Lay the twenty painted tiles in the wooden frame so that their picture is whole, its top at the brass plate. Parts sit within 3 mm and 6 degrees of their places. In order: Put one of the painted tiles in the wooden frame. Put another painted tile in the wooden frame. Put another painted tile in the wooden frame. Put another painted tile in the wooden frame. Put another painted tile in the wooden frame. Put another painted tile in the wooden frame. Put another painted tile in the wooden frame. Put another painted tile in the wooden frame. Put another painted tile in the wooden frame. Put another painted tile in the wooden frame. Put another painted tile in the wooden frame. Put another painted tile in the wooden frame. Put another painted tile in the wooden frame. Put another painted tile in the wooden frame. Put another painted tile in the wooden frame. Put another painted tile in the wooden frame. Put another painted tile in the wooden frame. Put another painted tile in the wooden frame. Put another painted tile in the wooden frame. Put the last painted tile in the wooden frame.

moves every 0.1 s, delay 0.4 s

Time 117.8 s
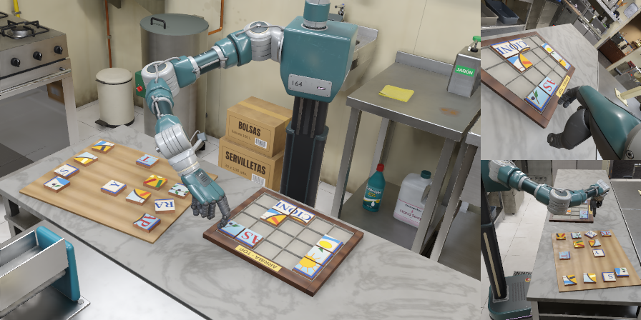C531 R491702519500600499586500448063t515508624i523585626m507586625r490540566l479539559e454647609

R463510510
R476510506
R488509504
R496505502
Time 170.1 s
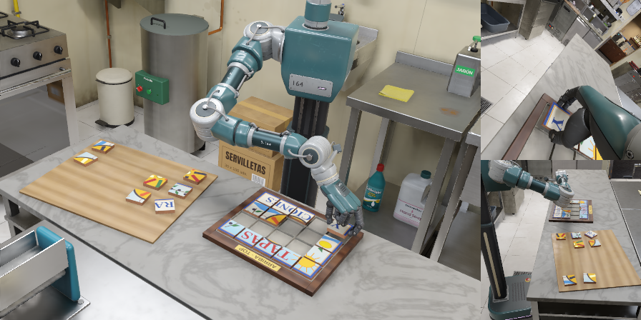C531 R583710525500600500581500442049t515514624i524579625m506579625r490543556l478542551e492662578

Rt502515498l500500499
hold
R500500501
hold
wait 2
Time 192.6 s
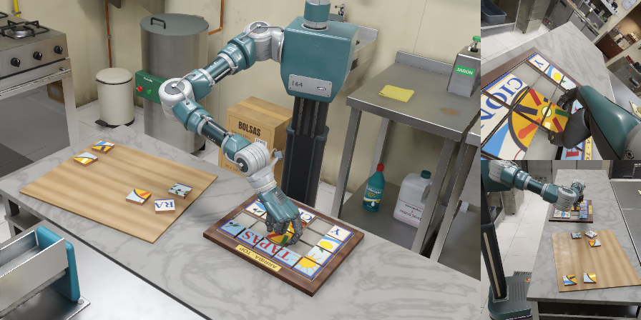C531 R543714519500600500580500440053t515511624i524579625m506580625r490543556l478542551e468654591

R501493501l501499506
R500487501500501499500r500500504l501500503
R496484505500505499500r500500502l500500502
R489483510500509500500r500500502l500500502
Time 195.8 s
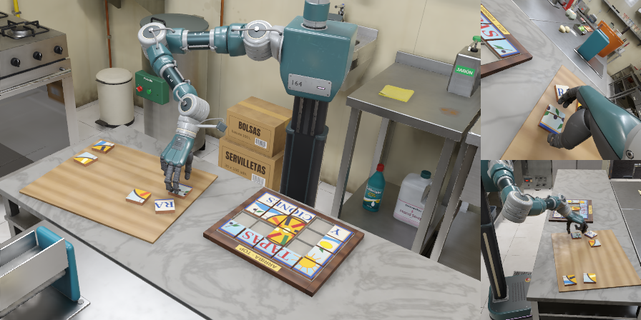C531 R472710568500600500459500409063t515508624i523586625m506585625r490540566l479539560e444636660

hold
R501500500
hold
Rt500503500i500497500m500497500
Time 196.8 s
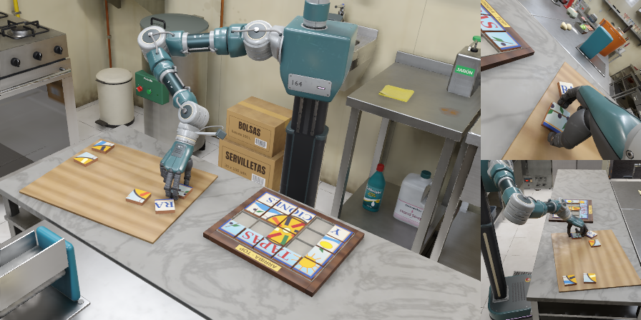C531 R471716568500600500459500409056t515511625i523582625m506582625r490540566l479539560e444638658

Rt500515498i500493499m500492499r500500497l501501497
Rr500500497
Rr500500497l500500498
Rr500500497l500500498
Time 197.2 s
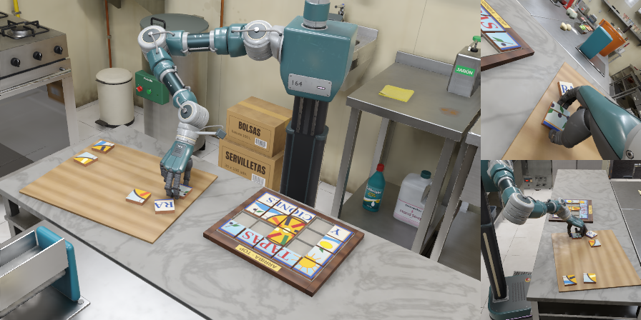C531 R471715568500600500459500409051t515514624i524580626m506580625r490540564l479539558e444638659

hold
R501497500
R501491500r499501498l500501498
R502485500500498500500
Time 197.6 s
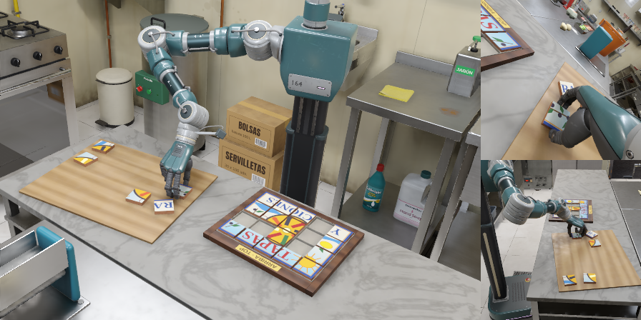C531 R471716568500600500459500409049t515515624i524579625m506579625r490540560l479540555e444638659

R506483499500493500500
R511482495500488500500t501515498r500502499l500501499
R519482489500483500500
R527484484500478500500
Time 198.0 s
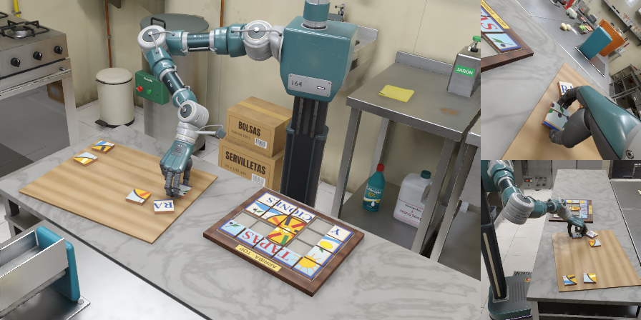C531 R471714568500600499459500409049t515515624i524579625m506579625r490540558l479540552e444638659

R534487479500474501500
R539490476500471501500e499508471
R541493475500470500500e500507466
R541496475499470500500e501507465
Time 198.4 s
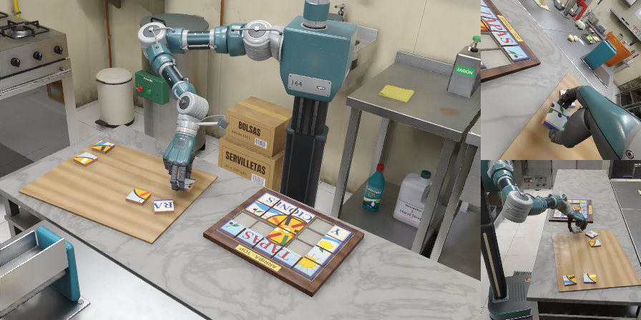C531 R474708566500600500471500404049t515515624i524579625m506579625r490542556l478541551e443636659

R541499476499470500500
R541501476500470500500
R541504475500470500500
R539507477500472500500
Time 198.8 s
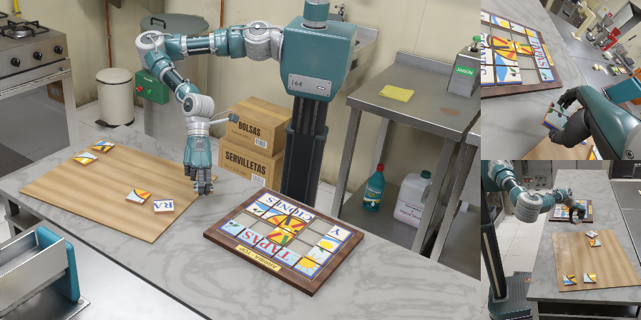C531 R491703555500600500516500401049t515515624i524579625m506579625r490542556l478541551e443639647

R532509481500476500500
R524510487499481500500
R515510493499486500500
R508509497499491500500
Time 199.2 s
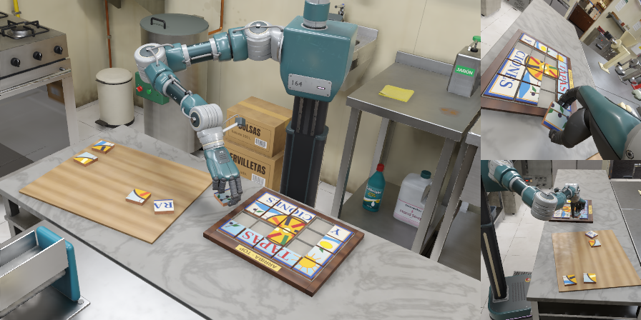C531 R508704544500600500557500418049t515515624i524579625m506579625r490542556l478541551e446644628

hold
hold
hold
R502505501500500501500t502514498
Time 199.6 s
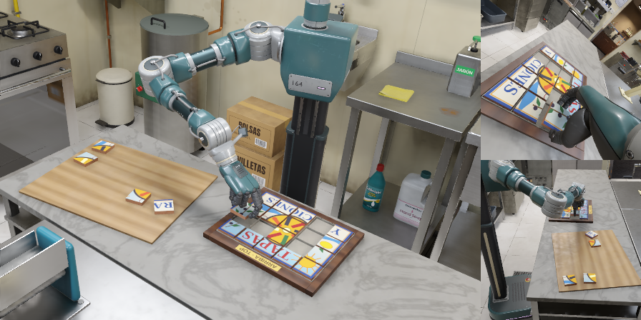C531 R518707537500600500577500436049t515515624i524579625m506579625r490542556l478541551e451648615

R503509502501499501500t502512499i499494500m500494499
R502510502t502510499i499495500
R501508501m500495499
Rt500509499
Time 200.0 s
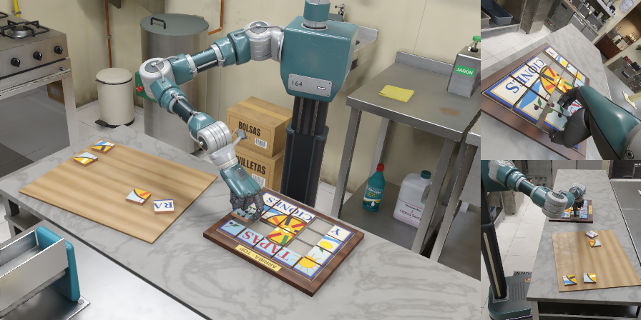C531 R519709537500600499580499441049t515515624i524579625m506579625r490542556l478541551e451648615

Ri499496500
Rt500508499m500496499
hold
Rt499508499i500496499l500500501
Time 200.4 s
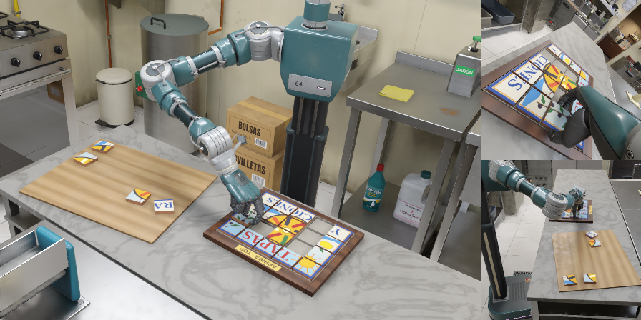C531 R519713537500600500581500441050t517515624i524580626m506579625r490542556l478541551e452650614

R501500499500499500500
R501500499500497500500
R502499499r500500501
Ri500497500
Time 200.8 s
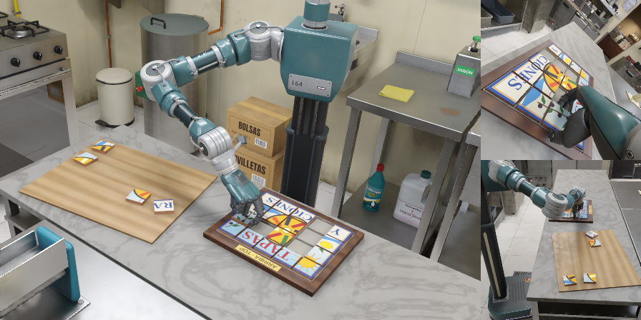C531 R519713537500600500581500441050t516514624i523580626m506579625r490542556l478541551e452650614

hold
hold
R501500501t500504500i500498500m500498500
Rt500499500i500499500m500499500
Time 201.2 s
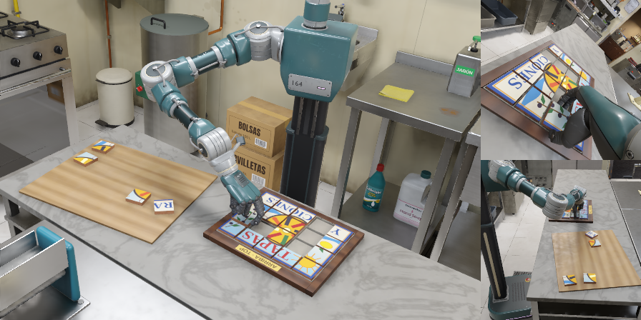C531 R519713536500600500582500443050t515514624i524579625m506579625r490542557l478541552e452650613

Ri500501500m500501500
Rt500499500i500502500m500502500
Rt500498500i500503500m500503500
Rt500497500i500503500m500503500
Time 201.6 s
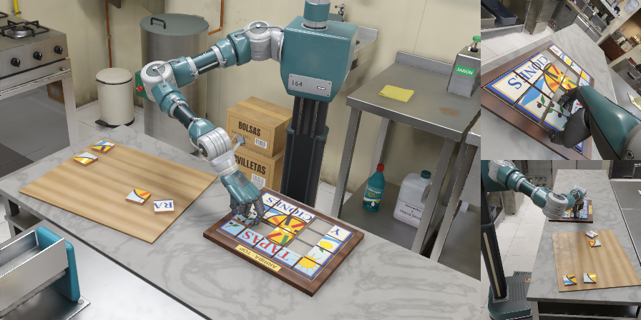C531 R519714536500600500582500443051t515514624i524580625m507580625r490542557l478541552e452650613

Rt500496500i500503500m500504500r500499502l500499501
Rr500497504l501498505
R501499501i500502500r500498507l500499504
R501493501i500501500
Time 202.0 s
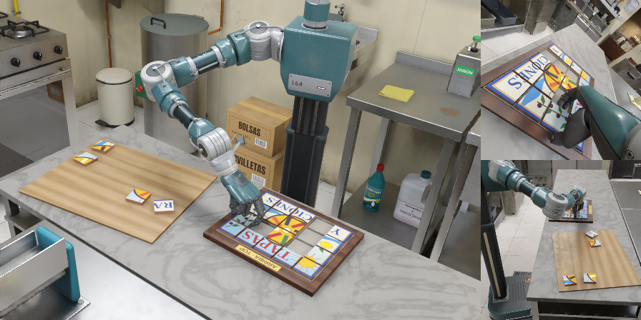C531 R519714536500600500582500443056t515512624i524582625m507582625r490542557l478541552e452650613

R500487502499501500500l500500502e496492503
R494485505499504500500r500500502e493489508
R485486509500507500500
R474487515500510500500l501500502
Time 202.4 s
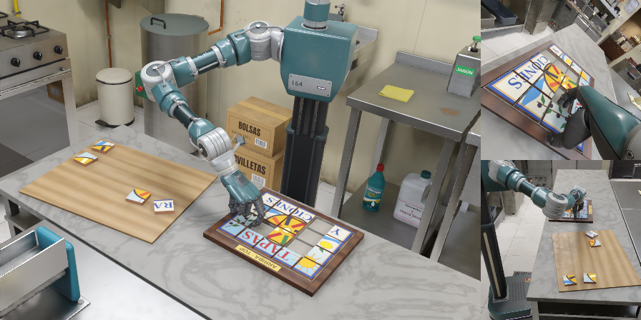C531 R519713536500600500582500443062t515508624i524585625m507585625r490540563l478540556e452650613

R464489520500513500500
R455492525500516500500
R450494528500518500500l500499501
R448495529500519500500
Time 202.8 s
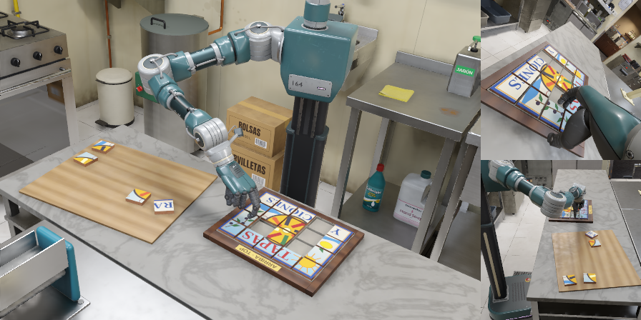C531 R516708538500600499579500439062t515508624i524585625m507585625r490540565l478540557e450646617

R447496529501519500500
R447497528501519500500
R447498528500518500500
R447499529500518500500
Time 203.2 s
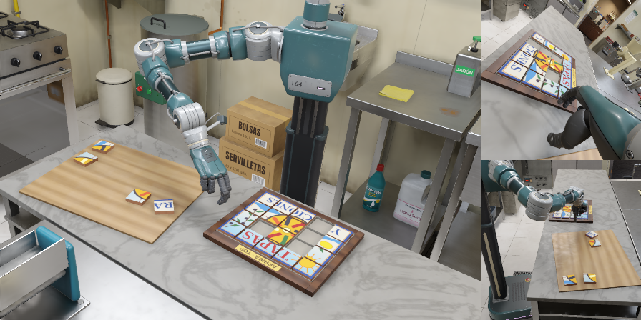C531 R497704548500600499563499423062t515508624i524585625m507585625r490540566l479539559e444641637

R447499529500519500500
R447499529500519500500
R447500529501519500500
R447501529501519500500
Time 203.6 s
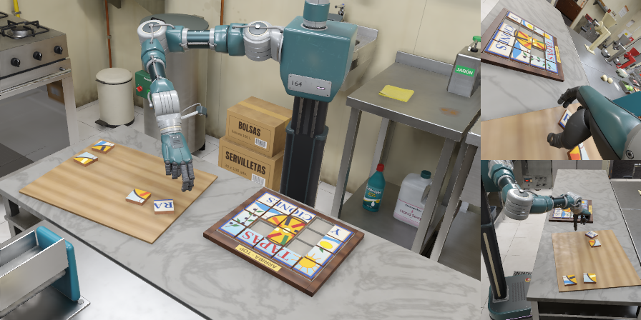C531 R470703563500600499536499407062t515508624i524585625m507585625r490540566l478539560e443633659

R448501528500518501500
R448502528500518501500e507492518
R448503529500519500500e506495514
R447503528500519500500e505495511
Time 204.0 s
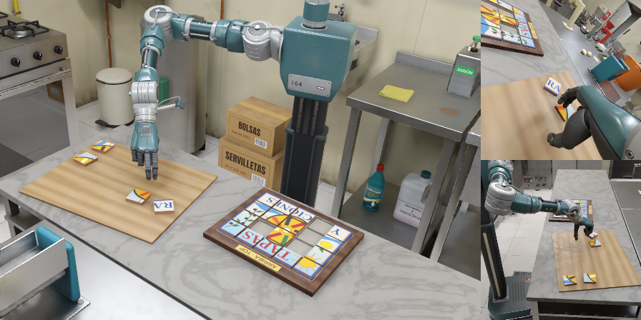C531 R447703575501600500508500400062t515508624i524585625m507585625r490540566l478539560e446625674

R447504529501519501500e503498507
R448506529501518501500e501500502
R450507527500518500500
R457508523500516500500
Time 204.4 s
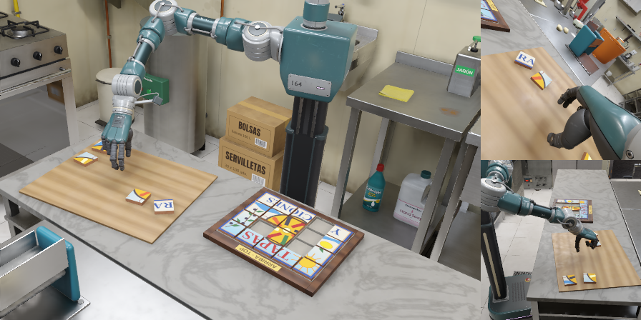C531 R424704588501600499480499402062t515508624i524585625m507585625r490540566l478539560e450621681

R466508518500513501500
R478509513500509501500
R488508508500506501500
R496505503
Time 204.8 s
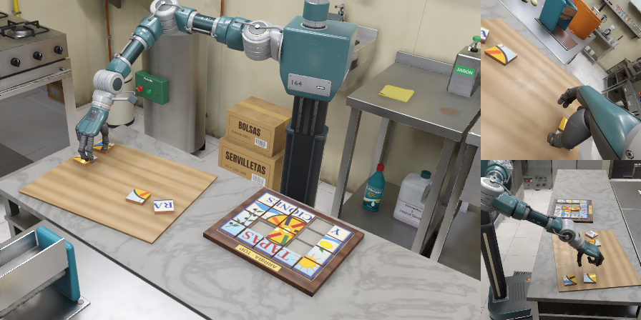C531 R401707600501600499455500411062t515508624i524585625m507585625r490540566l478539560e450620683

hold
hold
hold
hold
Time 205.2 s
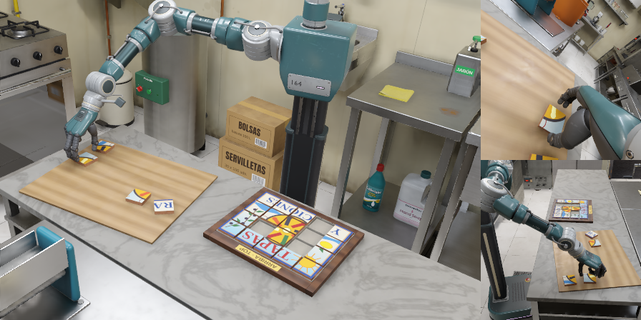C531 R392711605500600499444500417062t515508624i524585625m507585625r490540566l478539560e449621681

hold
R503498499
hold
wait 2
R504502501500501500500
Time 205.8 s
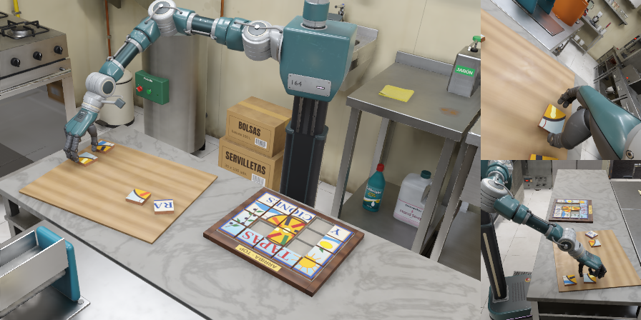C531 R392711605500600499444500417062t515508624i524585625m507585625r490540566l478539560e449622681

R505506502
R504508501
R503507500
hold
R502500500
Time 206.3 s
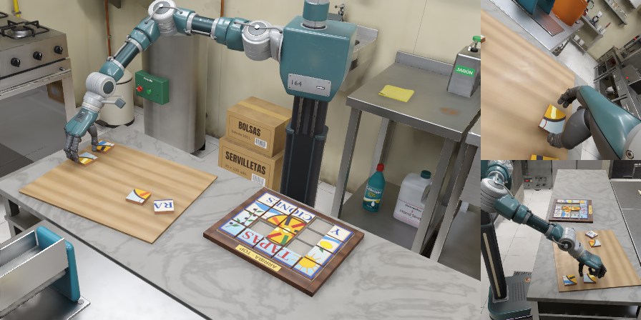C531 R392711605500600499444500417062t515508624i524585625m507585625r490540566l478539560e449621681

hold
hold
R502499500501500500500t500506500i500494500m500494500
R502500500t500511500i500489500m500489500
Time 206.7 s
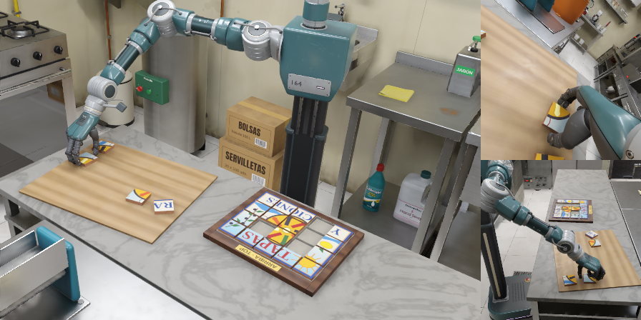C531 R393714605500600499444500417062t515508624i524585625m507585625r490540566l478539560e449622680

Rt500504500i500498500m500498500
R502499500500500501500t500507499i499498500m500498499r500501498l501501498
Rt501513498i499496499m499497498r500500497
Rm499495498r500500497l501500497
Rt501514498i500491499m500491499r500500497l500500497
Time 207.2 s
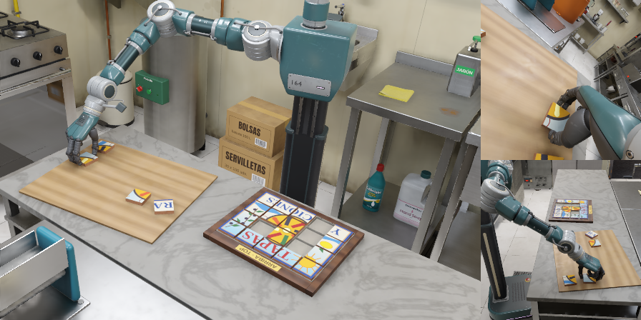C531 R393714605500600500444500417052t515513625i524580625m507580626r490540566l478539560e449622680

Rr500500497
R503497500t500513498r500500497l500500498
R503491500t500514498r500500497l501501498
R504486499
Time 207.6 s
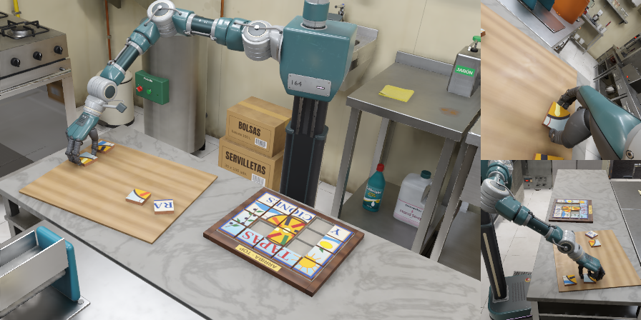C531 R392715605500600500444500417050t516516624i523580625m506580625r490540563l479539557e449622680

R510483496500497500500r500501498l500501498
R517483492500494500500
R529485485500490500500
R539487479500488500500r499501499l500501498
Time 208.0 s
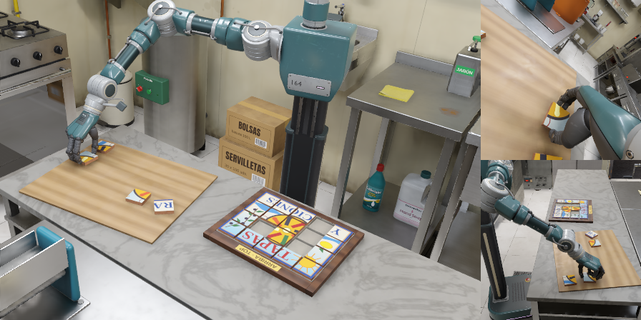C531 R393712605500600500444500417049t515515624i524579625m507579625r490540559l479540554e449622680

R548489475500486500500
R553491472500484500500
R556493471500483500500r500501499
R556495470500483499500
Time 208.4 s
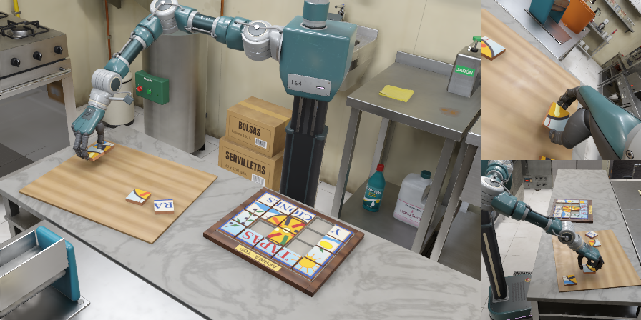C531 R399707602500600500451500413049t515515624i524579625m507579625r490541558l479541552e450620683

R556496470500483499500
R556497471500483499500
R557497471500483500500
R556497471500483500500
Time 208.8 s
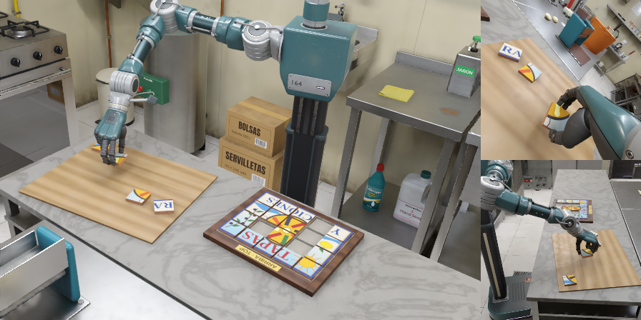C531 R420703590499600501472500404049t515515624i524579625m507579625r490542557l478542551e450619683

R556498470500483500500
R556499470500483499500
R556499471500483499500
R556499471499483500500e494516462
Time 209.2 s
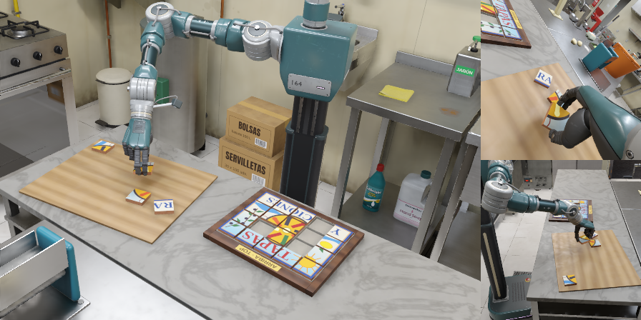C531 R447702575499600501500501400049t515515624i524579625m507579625r490542556l478542551e447623676

R556500471499483500500e496515457
R555500471500484500500e499517453
R555502472500484500500e502517452
R555502471500483500500
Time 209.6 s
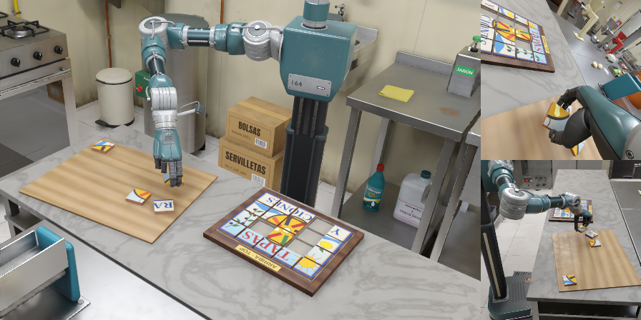C531 R470702562500600501526501403049t515515624i524579625m507579625r490542556l478542551e444632663

R556503471500483500500
R556504472500483500500
R555505472499483500500t502515498r500501499
R554506473499484499500
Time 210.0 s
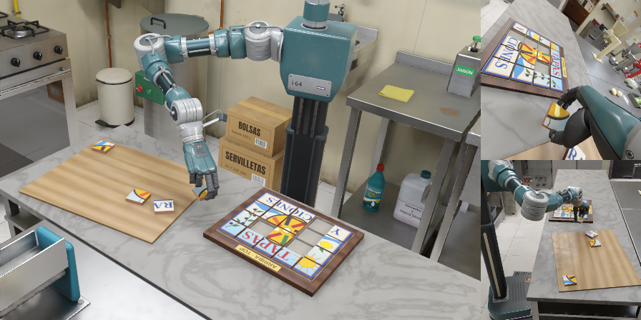C531 R493703548500600501549501413049t515515624i524579625m507579625r490542556l478542551e443639642

R547507477500486499500e523510456
R537508481500489500500
R524508488499492500500
R515509494499495500500
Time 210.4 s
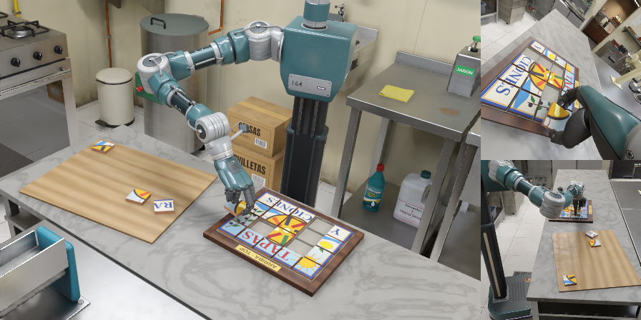C531 R516705535499600501569501428049t515515624i524579625m507579625r490543556l478542551e449646619

R507505498
hold
hold
hold
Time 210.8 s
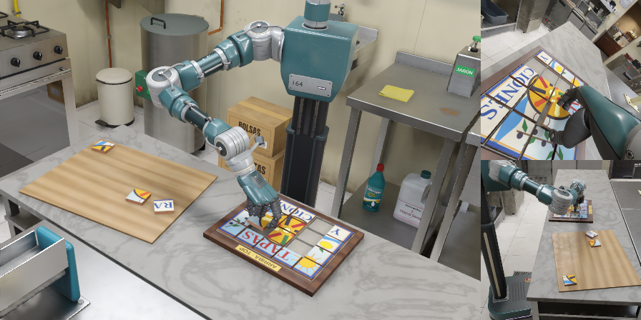C531 R530709528500600501580501439049t516515624i524579625m507579625r490543556l478542551e458650603

hold
hold
R500500501
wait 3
R502502501500499500500t500515498
